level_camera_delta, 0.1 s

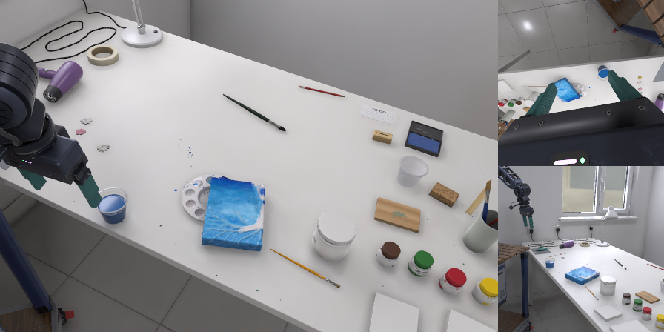R -253 529 437, 9 99 13, -94 4 33, 96. Camera 1633, 6 71 70, 100 -9 0

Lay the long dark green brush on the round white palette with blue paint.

R525517548501491495460
